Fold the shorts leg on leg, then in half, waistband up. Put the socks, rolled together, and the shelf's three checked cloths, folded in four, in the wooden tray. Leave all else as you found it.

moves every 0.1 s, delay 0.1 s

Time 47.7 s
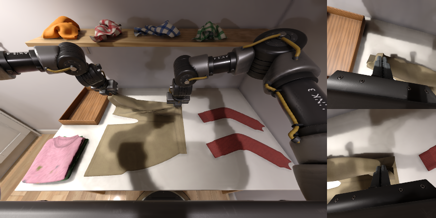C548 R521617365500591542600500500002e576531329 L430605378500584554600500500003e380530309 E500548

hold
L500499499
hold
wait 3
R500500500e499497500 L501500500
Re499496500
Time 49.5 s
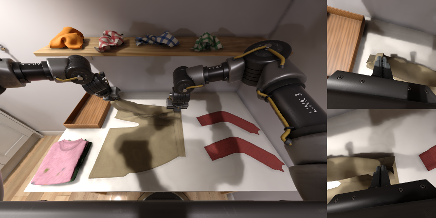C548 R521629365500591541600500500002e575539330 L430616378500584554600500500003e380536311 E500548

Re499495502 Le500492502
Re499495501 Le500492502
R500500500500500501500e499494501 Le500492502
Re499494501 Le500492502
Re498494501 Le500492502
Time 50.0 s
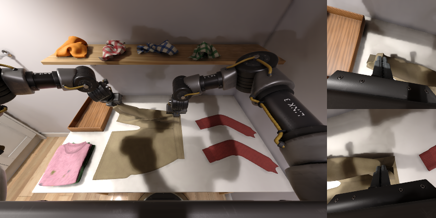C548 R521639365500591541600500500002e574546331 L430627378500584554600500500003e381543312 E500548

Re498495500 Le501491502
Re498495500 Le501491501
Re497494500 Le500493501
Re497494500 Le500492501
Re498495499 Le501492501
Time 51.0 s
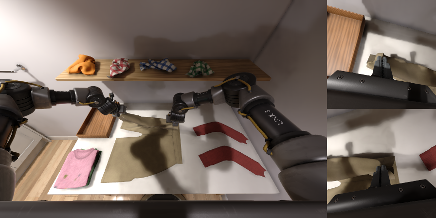C548 R521663365499591541600501501002e572564331 L430651378500584554600500500003e383558314 E500548

Re497495498 Le503492500
Re497495498 Le502493500
Re497496498 Le502494500
R500499500e498496498 Le502495500
Re498496498 L500499500e502495500
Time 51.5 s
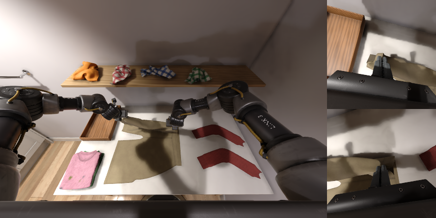C548 R521674365499591541600501500002e570572329 L430662378500584554600500500003e385565314 E500548

Re498497498 Le502495500
Re498497498 Le501496500
R500499499 L500499499
Re499498499 Le500497500
hold
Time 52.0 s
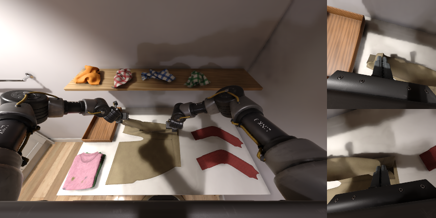C548 R521679365499591541600501501002e569575328 L430667378500584554600500500003e386569315 E500548

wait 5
L500499500
hold
hold
hold
hold
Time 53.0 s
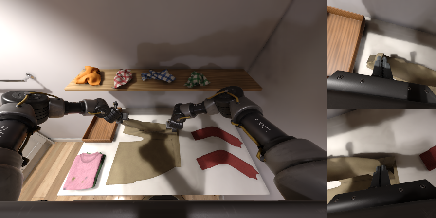C548 R521680365499591541600501501002e569576328 L430667378500584554600500500003e386569315 E500548

R500499500e507510497
Re515521493
Re518530489
Re516530488
R501500500e514531486
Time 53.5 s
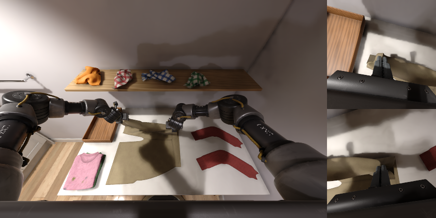C548 R521680364499591541600501501002e576587324 L430668378500584554600500500003e386569315 E500548

R500499501501500500500e511531485
Re509531484
Re506530483
Re504530481
R501500500501501500500e502528481
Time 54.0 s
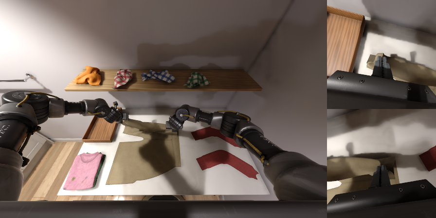C548 R521680365499591541600501501002e580600318 L430667378500584554600500500003e386569315 E500548

Re500527480
R499499500e498527479
Re496527479
Re495525479
R501500500e494524478
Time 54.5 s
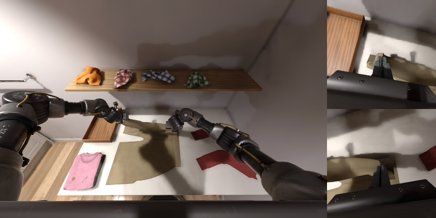C548 R521680365499591541600501500002e579617304 L430668378500584554600500500003e386569315 E500548

R501499500e493522478
Re492521477
Re492519478
Re492516480
Re492514481
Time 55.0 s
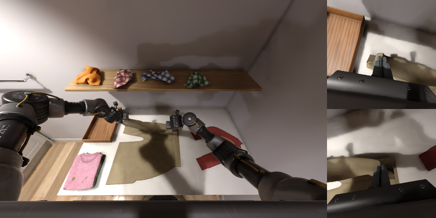C548 R521680365499591541600501500002e575626295 L430667378500584554600500500003e386569315 E500548

Re493513482
R501500500500500500500e490515478
Re491512481
Re494508486
R500497498502500500500 L500496498501500500500
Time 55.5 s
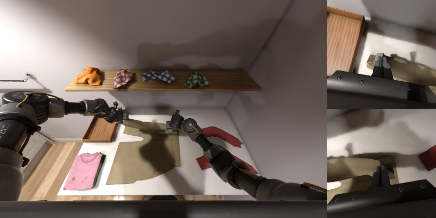C548 R521680365499591541600501500002e571633286 L430668378500584554600500500003e386569315 E500548

R500494496504499500500 L500491496503500500500
R501490494507497500500 L500484494506500500500
R500488492508496501500e521503492 L500479492508500500500
R500486490509495501500 L500477490509500500500
R499486490510495501500 L500477489509500500500
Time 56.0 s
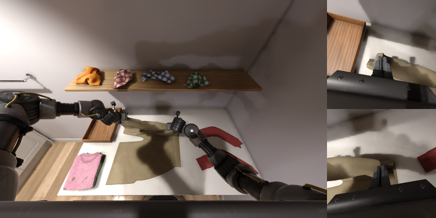C548 R521675361496585552600501506002e579635281 L430659375500578563600500500003e380566311 E500548

R499486491510495501500 L499478489509500500500
R499488491509495501500 L499480489508500500500
R499489491510495501500 L500481489509501500500
R499490491510495502500 L500482489509501500500
R500492490509495501500 L500484487509500500500e489500489
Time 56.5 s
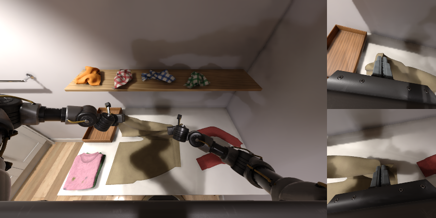C548 R520668357489574567599501515002e597626288 L429648368501567575600500499003e372565304 E500548

R499494490509495501500 L500486487509500500500e488505487
R499496490509496501500 L500488487509500500500e487515483
R500498490509496502500e502470530 L500490487509500500500e489523482
R500499490509496502500e494475526 L500492487509500500500e495529485
R501499491509497502500e487484520 L499494487509500500500e501535488
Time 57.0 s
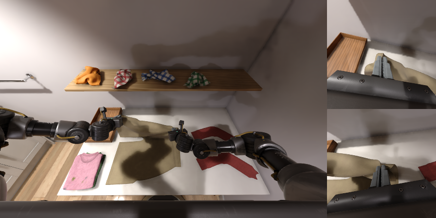C548 R520666351481561577597501523002e602611303 L430642361500555584600500499003e367573296 E500548

R501498492509497503500e485495511 L499496487510500500500e506542488
R501498492510497503500e488509498 L498497488510500500500e508545486
R500498491510497503500e492519487 L497498486510500500500e508546482
R500498491510497503500e498523480 L498498485510500500500e508543479
R500498491511497503500e502523477 L499498484511499500500e506542472
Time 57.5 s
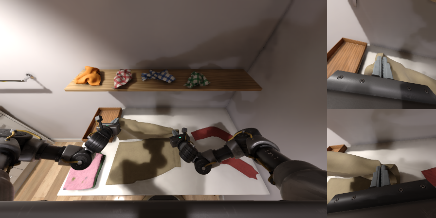C548 R520665347473546585596502530002e597615301 L429640353501541591600500499003e369594287 E500548

R500498491511497503500e504521475 L499498483510499500500e504540464
R500498490510497504500e506519475 L499498482510500501500e502536459
R500499490510496504500e506517476 L499498482510500500500e501529461
R500500490510496504500e506516476 L499498481510500500500e502525463
R500500491510496503500e505514477 L499498481510500500500e502520467
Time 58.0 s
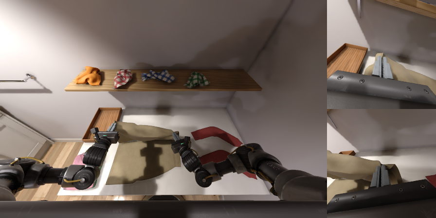C548 R519664342465527590593501536002e600625288 L428640344500525597600500500003e370611268 E500548

R500500491510496503500e504513477 L499498480510500500500e503517469
R500500490510496504500e503512478 L499498480509500500500e503514471
R500501490509497503500e502511480 L499499481508500500500e503511474
R500501493507498502500e501508485 L500500486507500500500e502508481
R499501496504498501500e500505490 L500500491e502505488
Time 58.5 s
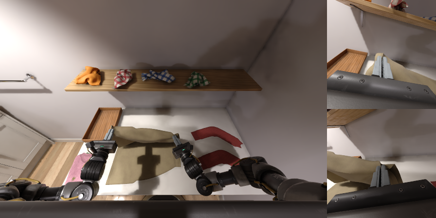C548 R519665337459512591591500541002e601630279 L427639334500511599600500500003e371617256 E500548

R500500499502499501500 L500500497502500500500
hold
L500500500
hold
hold
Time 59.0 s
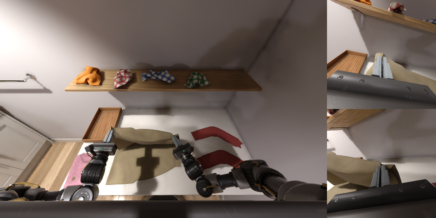C548 R519665337458509590591500542002e602631276 L427639333500508600600500500003e371618252 E500548

hold
hold
hold
hold
hold
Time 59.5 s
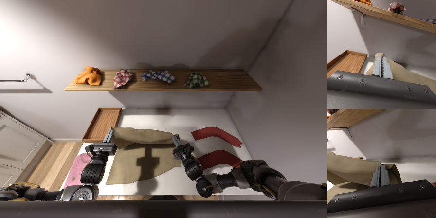C548 R519665337458509590591500542002e602631276 L427639333500508600600500500003e371618252 E500548

hold
hold
hold
hold
hold
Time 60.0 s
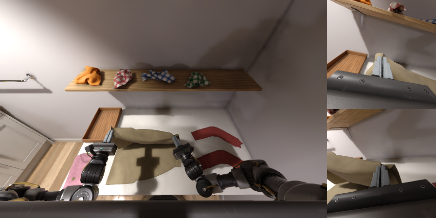C548 R519665337458509590591500542002e602631276 L427639333500508600600500500003e371618252 E500548

hold
hold
hold
hold
hold
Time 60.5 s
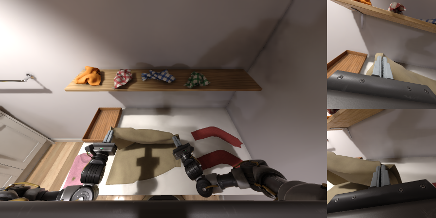C548 R519665337458509590591500542002e602631276 L427639333500508600600500500003e371618252 E500548

hold
hold
hold
hold
hold
R500500496500499500500 L500501494e500502491
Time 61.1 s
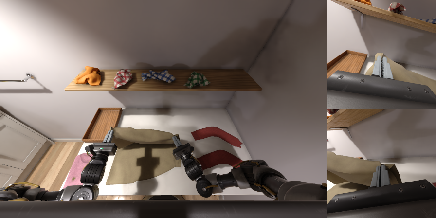C548 R519665337458509590591500542002e602631276 L427639333500508600600500500003e371618252 E500548

R500501492501498500500e504502491 L499502487501500500500e500504481
R500502488501497501500e507504485 L498503479502500500500e501505474
R501502485501497501500 L498505475503500500500e501505471
R501502484502496501500 L498506474503500500500e502504470
R500504485502496501500 L498508475503499500500e503504471
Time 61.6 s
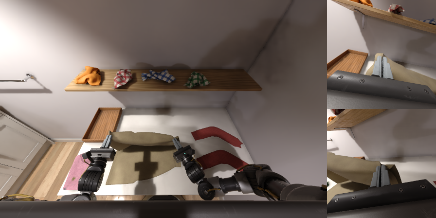C548 R519665332455507589589500545002e604632272 L427641325501506600600500499003e371620242 E500548

R500505487501496501500 L498509477503499500500e504503472
R500505487501496500500 L499510478503500500500e504502472
R500505487502496500500 L499511478502500500500e504501472
R500506486501496500500 L498511478502500500500e505502473
R500507487500496500500 L499512479e506501475
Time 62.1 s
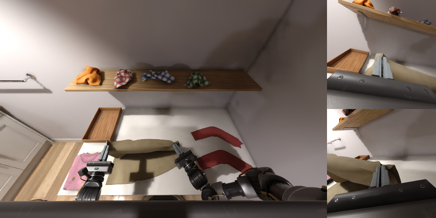C548 R519668324448504585585500552002e606633268 L426646311500501600600500500003e374621224 E500548

R500508488499496500500 L499514480e507501475
R499509489499496499500 L499516481e509500475
R499510489499496499500 L499517481e510501476
R500510489499496499500 L499518482e511502477
R500511489499496499500 L499520482e512503477
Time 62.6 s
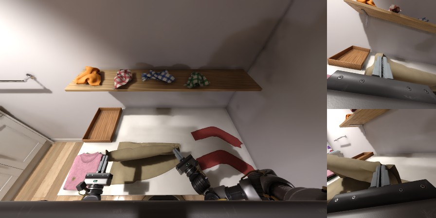C548 R519673317442506581581500558002e608633267 L425655300500500600600500500003e378622211 E500548

R500512490499496499500 L499521483e514503478
R499513491499496499500 L499521485e515503480
R499511493499496499500 L499518488
R500507495 L499513492
R500503498499499500500 L500507496
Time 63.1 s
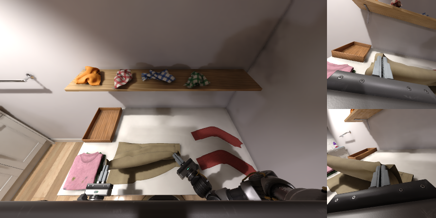C548 R519679313436508577577500564002e608633266 L425665293500500600600500500003e384623203 E500548

L500502499
hold
hold
hold
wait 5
R501497502501500500500 L500495504
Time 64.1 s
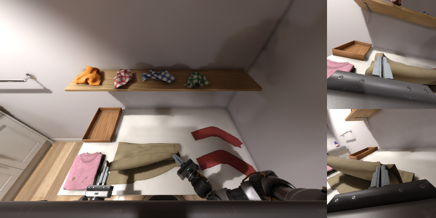C548 R519680312436509576577500564002e608633266 L425666292500500600600500500003e385623203 E500548

R501493506502501501500 L500489510502500500500
R501489510503502502500 L501484516503500500500
R501487512503502503500 L501482519503499500500
R501486513504502503500 L501480521503499500500
R501487513504502503500 L501480521504500500500
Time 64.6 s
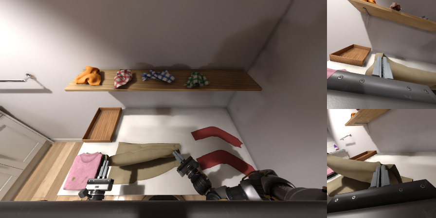C548 R519674317438503579579500562002e608632267 L425658301499496600600500501003e383624207 E500548

R501487513504502503500 L501481521504500500500
R501488513504502503500 L501483521503500500500
R501489514504502503500 L501483522503500500500
R501490514504503503500e497502496 L500484522504500500500
R501491514504503503500e496503495 L501485523504500500500
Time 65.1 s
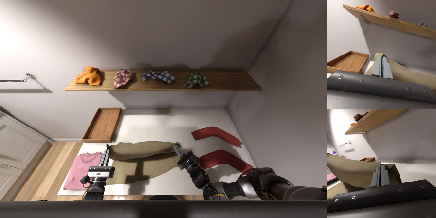C548 R520668325442494581581500558002e606633268 L425649312499489599600500501003e382626214 E500548

R501492513504503503500 L501486523504500500500
R501492514504503503500 L501486523505500500500
R501492514504504502500e492505498 L501485525507500500500
R500492515505504502500e491506494 L501486525507500500500
R501493515505504503500 L501486525507500500500
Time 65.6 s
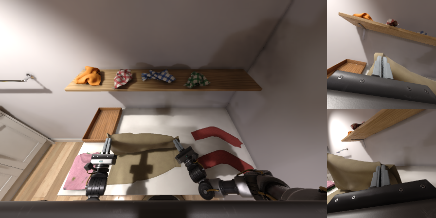C548 R520664333447484584585499553002e602635266 L426641326499479598600500501003e384629223 E500548

R501493515505504503500 L501486525507500500500
R501493514504505503500 L501487526507500500500
R501494515504505503500e487506497 L501489526507500500500
R501495515505504502500e486507494 L502490526507500500500
R501496514505504502500 L502491525507500500500
